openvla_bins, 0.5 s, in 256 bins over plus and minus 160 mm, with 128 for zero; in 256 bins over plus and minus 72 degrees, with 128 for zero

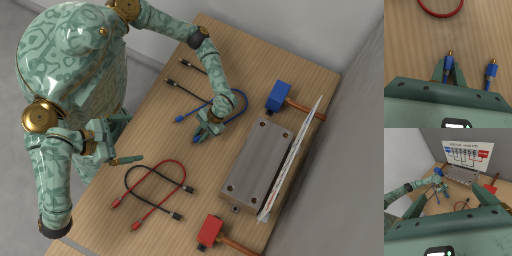R -165 27 1207, 81 -7 59, 28 92 -28, 110. L 26 37 1694, -46 62 64, -60 -75 29, 21. Base. Camera 2415, 2 -38 -92

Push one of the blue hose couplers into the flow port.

128 128 128 128 128 128 255 160 88 99 130 112 87 0 128 128 128
